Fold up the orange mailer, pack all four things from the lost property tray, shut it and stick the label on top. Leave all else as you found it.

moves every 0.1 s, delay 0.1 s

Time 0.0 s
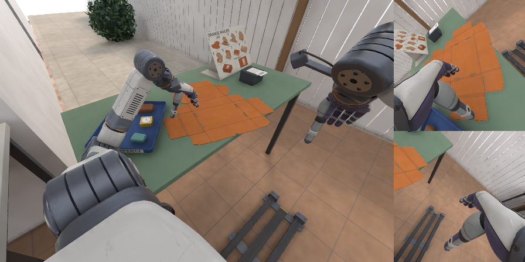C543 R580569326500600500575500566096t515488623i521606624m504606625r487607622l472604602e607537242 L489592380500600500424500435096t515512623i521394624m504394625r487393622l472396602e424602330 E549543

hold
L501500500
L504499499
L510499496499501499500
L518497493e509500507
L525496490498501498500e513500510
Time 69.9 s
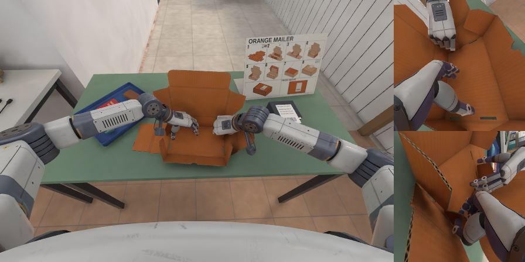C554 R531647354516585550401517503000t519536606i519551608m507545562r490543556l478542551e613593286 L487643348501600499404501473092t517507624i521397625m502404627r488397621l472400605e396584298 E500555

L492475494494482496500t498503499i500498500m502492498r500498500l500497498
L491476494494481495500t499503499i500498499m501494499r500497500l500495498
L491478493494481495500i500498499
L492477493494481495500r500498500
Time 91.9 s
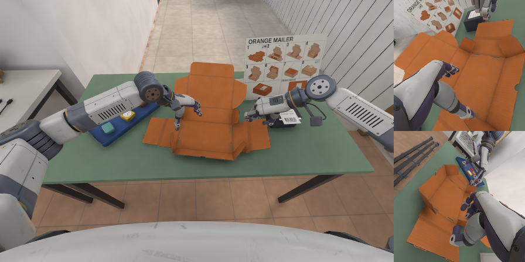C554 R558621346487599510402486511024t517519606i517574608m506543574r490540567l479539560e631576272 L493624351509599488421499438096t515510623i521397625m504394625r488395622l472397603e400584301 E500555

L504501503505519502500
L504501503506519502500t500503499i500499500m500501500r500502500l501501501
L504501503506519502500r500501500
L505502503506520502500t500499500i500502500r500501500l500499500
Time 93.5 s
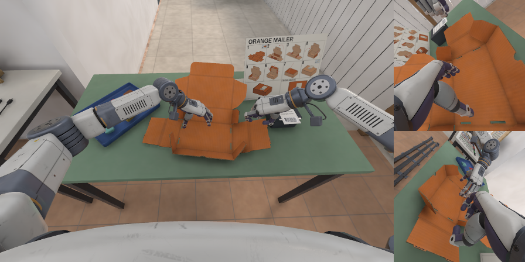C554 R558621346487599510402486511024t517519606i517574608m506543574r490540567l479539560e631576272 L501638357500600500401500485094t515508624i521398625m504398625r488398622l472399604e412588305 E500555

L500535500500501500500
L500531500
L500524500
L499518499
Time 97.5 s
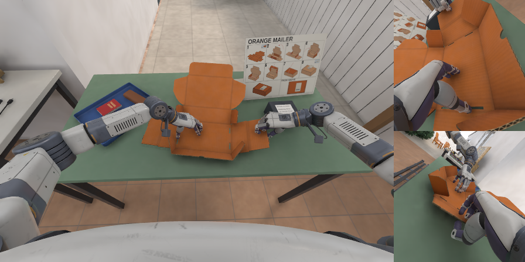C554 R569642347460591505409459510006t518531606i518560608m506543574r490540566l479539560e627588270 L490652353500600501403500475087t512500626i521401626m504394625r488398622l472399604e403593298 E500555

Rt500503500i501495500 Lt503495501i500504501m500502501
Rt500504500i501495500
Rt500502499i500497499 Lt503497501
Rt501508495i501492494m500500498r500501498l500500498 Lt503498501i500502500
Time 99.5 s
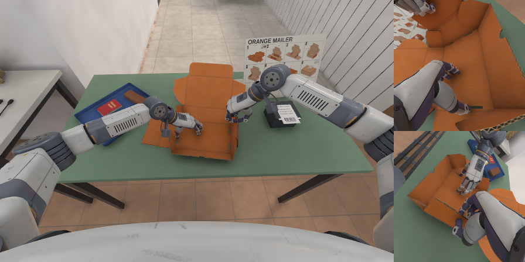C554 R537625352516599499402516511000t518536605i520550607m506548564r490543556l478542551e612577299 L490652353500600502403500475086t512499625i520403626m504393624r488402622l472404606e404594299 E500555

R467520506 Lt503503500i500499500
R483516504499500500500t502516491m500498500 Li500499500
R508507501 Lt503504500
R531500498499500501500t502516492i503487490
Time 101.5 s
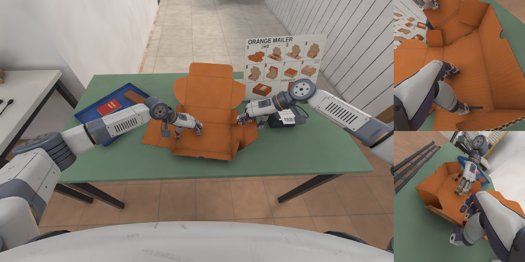C554 R553628349486599502402486511020t517521607i517569608m506543573r490540563l479540558e626579280 L490652353500600501403500475087t512500625i521402626m504394624r488402622l472404606e403594298 E500555

R507475501500500502500r500500502l500500501
R506480501
Rt500501500
Rt501503500
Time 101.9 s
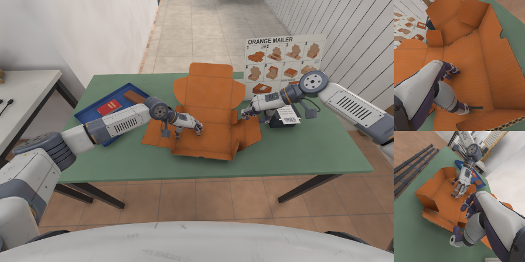C554 R555619349484599502402484511025t516518607i517573608m506544574r490540566l479539559e627576279 L490652353500600502403500475087t512500625i521402626m504394624r488402622l472404606e403594298 E500555

hold
Rt500502500
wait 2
R499501503
R498502504
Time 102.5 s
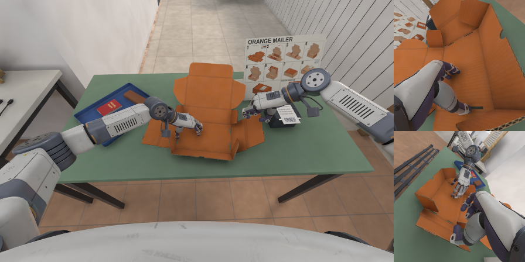C554 R555619349484599502402484511021t516522607i517573608m506544574r490540566l479539559e627577279 L490652353500600502403500475087t512500625i521402626m504394624r488402622l472404606e403594298 E500555

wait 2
R499501503
hold
R499501503
R493501510501500495500
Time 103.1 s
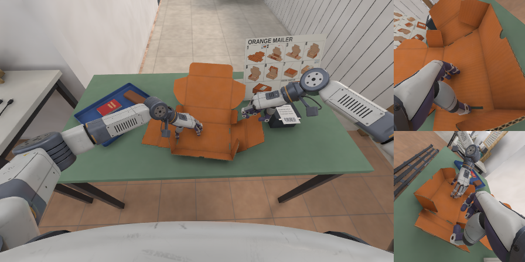C554 R555619349484599502402484511021t516522607i517573608m506544574r490540566l479539559e627577279 L490652353500600501403500475087t512500625i521402626m504394624r488402622l472404606e403594298 E500555

R486501518503500487500
R479501525505500482500
R478502527506500480500
R480505528505500482500e475492534
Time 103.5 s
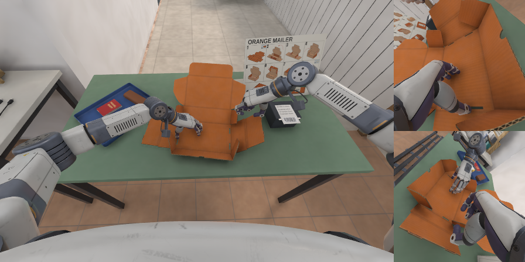C554 R550620357503600507401502511021t516522607i517573608m506544574r490540566l479539559e620576289 L490652353500600501403500475087t512500625i521402626m504394624r488402622l472404606e403594298 E500555

R482509530505500484500
R487519533504500489500
R491530535t500501500i500499500
R498535528t500502499i500498499
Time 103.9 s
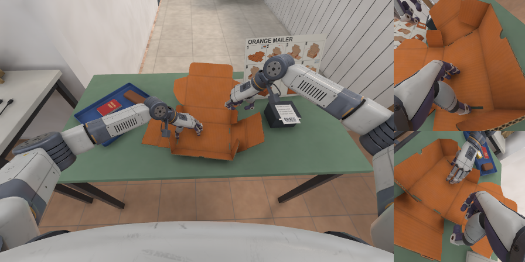C554 R545625369519597512402517511021t516522607i517572608m506544574r490540566l479539559e610575300 L490652353500600501403500475087t512500625i521402626m504394624r488402622l472404606e404593298 E500555

R501534518501500500500t500502500i500498500
R504532510t500502500i500498500
R505530506t500501500
R504522505t500502499i500497499m500500499r500500499
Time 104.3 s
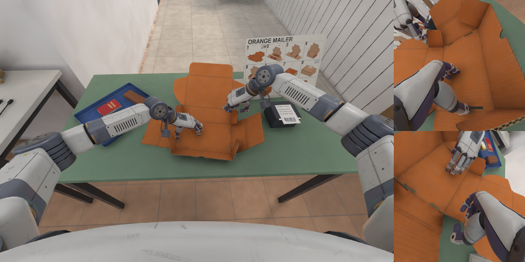C554 R546637373519597513402517512018t516524606i517570607m506544574r490540566l479539559e606580301 L490652353500600502403500475087t512500625i521402626m504394624r488402622l472404606e403594298 E500555

Rt501500500i500500501m499500500r499500500
Rr500500501
Rt500502501i500497501m500500501r500500501
Rt500504500i500495500
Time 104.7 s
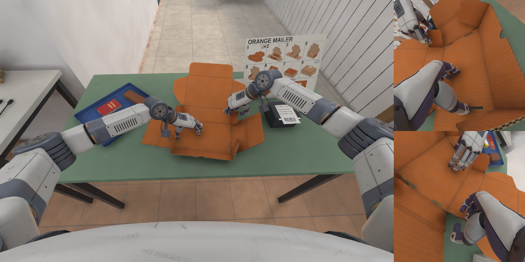C554 R546640374519597514402517512016t517525606i517569608m506543574r490540566l479539559e606582301 L490652353500600502403500475087t512500625i521402626m504394624r488402622l472404606e403593298 E500555

Rt501505500i501494500
Rt501503500i501494500
Rt500502500i501494500
Rt500502500i501494500
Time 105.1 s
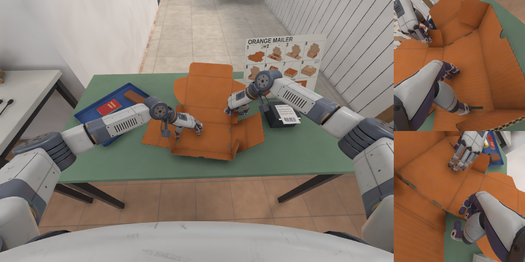C554 R546640374519597514402517512008t518530607i518561608m506543574r490540566l479539559e606582301 L490652353500600501403500475087t512500625i521402626m504394624r488402622l472404606e403593298 E500555

Rt500502500i501494500
Rt500503500i500494500
Rt500504500i500494500
Rt500504500i500495499
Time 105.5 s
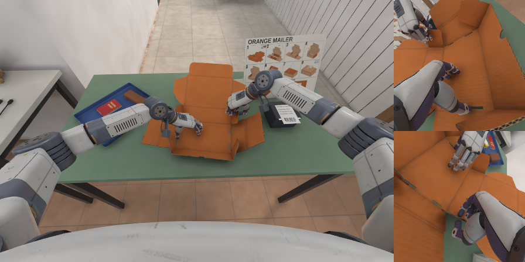C554 R546640374519597514402517512001t518533607i519554609m506543575r490540566l479539559e606582301 L490652353500600502403500475087t512500625i521402626m504394624r488402622l472404606e403593298 E500555

Rt500501500i500499499
Rt500503498i501496497m500500499r500500499
Rt501507495i502492494m500500497r500500497l500500498
Rt501510494i502489493
R499502501m500500497r500500497l501500497
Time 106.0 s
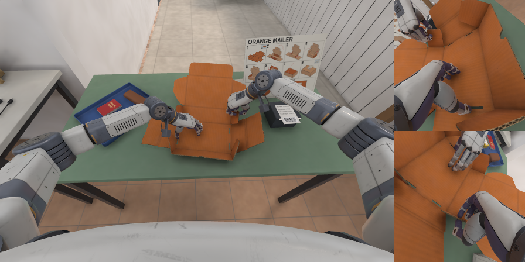C554 R546640374519597514402517512000t518535606i520553608m506544572r490540564l479539558e606582301 L490652353500600501403500475087t512500625i521402626m504394624r488402622l472404606e403593298 E500555

R496502494504499499500t501510495i501489494m500500497r500500497
R492502484510498498500m500500497r500500497l501501498
R488505476514497498500m500500497r500500497l500500498e522501480
R487509473515497498500m500500497r500500497l500500498e521503479
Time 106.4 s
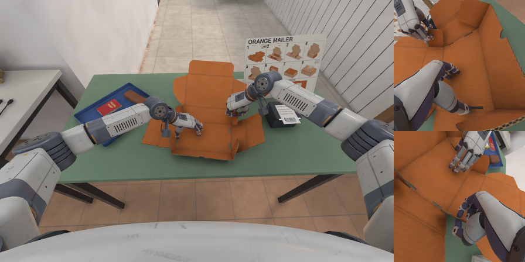C554 R544639370519596522402517511000t518535606i520552607m506544569r490540561l479540555e611582296 L490652353500600501403500475087t512500625i521402626m504394624r488402622l472404606e403593298 E500555

R489514474515497498500e518505480
R491518476514497498500t500510495i501491495m500500497r500501497l500501498
R494520480512498498500
R497521484509498499500
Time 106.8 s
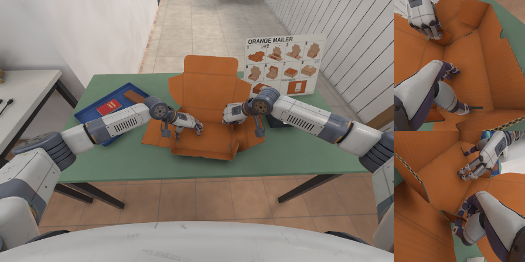C554 R541643361520589542402517511000t519536606i520551607m506544565r490541558l479540553e617584289 L490652353500600502403500475087t512500625i521402626m504394624r488402622l472404606e403593298 E500555

R498517490506499499500m500501498r500501499l500501499
hold
hold
Rr499501499
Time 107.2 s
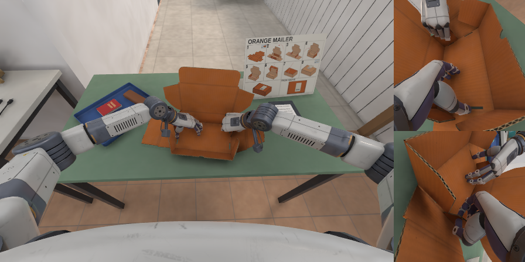C554 R540646358520585549402517511000t518536605i520551607m506545563r490542556l478542551e618586286 L490652353500600502403500475087t512500625i521402626m504394624r488402622l472404606e403593298 E500555

hold
L496511499
L499499500
L501486500498499500500
L504474501498497499500t502505500i500499500m501502501r500498500l500497499
L505467501498494498500t501506499i500496499r500495500l500495497
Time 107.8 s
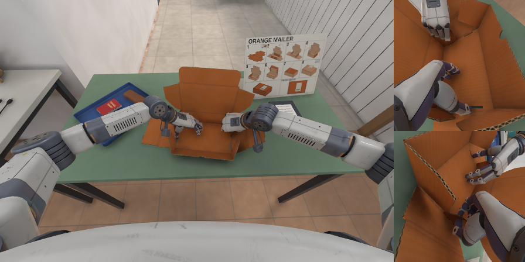C554 R540646357520585548402517511000t518536605i520550607m506545563r490542556l478542551e618586285 L490649352500600500403500474091t514503625i521402626m504393625r488402622l472404606e403592298 E500555

L502469499497490497500t501506499i500495499m500502500r500494500l500494497
L498472498495485496500t500506499i500495499m500499500r500494500l499495497
L495474497493482495500m500499500
L495474496493481495500t500503499i500497499m500497499r500496499l500497498e486491494
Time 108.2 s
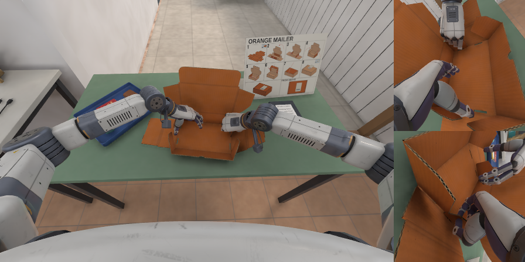C554 R540646357520585549402517511000t518536605i520550607m506545563r490542556l478542551e618586286 L491637351504600496409502460096t515511623i521395624m504395625r488395622l472398603e399589297 E500555

L496475495493481495500l500496498e486491494
L496475496493481495500t500503498i500497498m500497498r500496498
L495479497493481495500m500498499l500496498
L493483499493481495500t500504498i500496498m500497499r500497499l500496497
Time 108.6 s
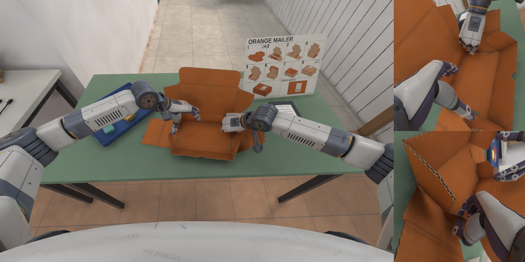C554 R540647358520585549402517511000t518536605i520550607m506545563r490542556l478542551e618586286 L489627349513598489422503438096t515515622i521393623m504392624r488391620l472395602e394586295 E500555

L492491501492481496500i500497499r500498499
L491497503491481496500t500503499i500497499m500497499r500497499l500496497
L491501503491481497500t500502499i500498499m500498499r500498499
L491501504491481497500t500503498i500497498m500497498r500497498
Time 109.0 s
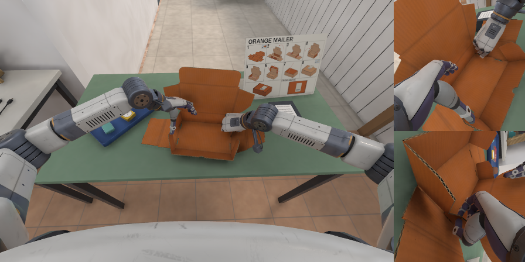C554 R540647357520585549402517511000t518536605i520550607m506545563r490542556l478542551e618586286 L487623349523596483440500420096t515518620i521389621m504388623r488387619l473393601e392586293 E500555

L492501504491481497500t500503498
L491501504491481497500t500503498i500497498m500497498r500497498l499494496
L491501503492481497500
L490501503492482497500t499502498i500497498m500497498r500498498l499494496
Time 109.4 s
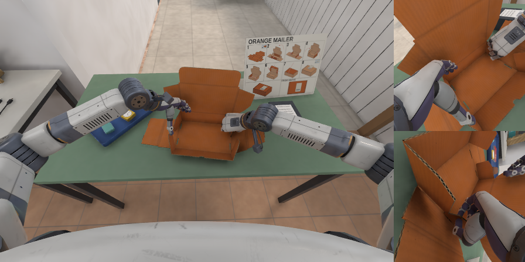C554 R540647357520585549402517511000t518536605i520550607m506545563r490542556l478542551e618586286 L484623350532592479463492408096t515521618i521385619m504385621r487384617l473390598e391588291 E500555

Rt502510495r500501500 L491501503492482496500t498502499i500498499
L491501503491481496500t498503498i500497498m500497498r500497498l500497497
L491501503491481497500t500502499
L492504503492483497500i500499499
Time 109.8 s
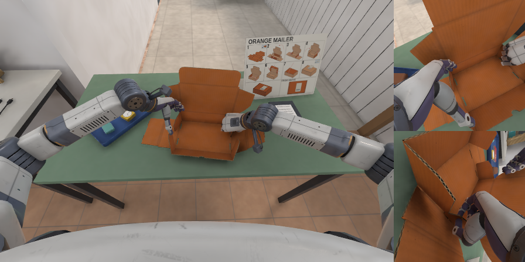C554 R540647357520585549402517511000t519536605i520550607m506545563r490543556l478542551e618586286 L480623351542588478486482403096t513524617i521382617m504382618r487382614l472385594e390589289 E500555

L495512502494489498500t502501500
L497520501497494499500t501501499
L500523501e501505497
L504521501
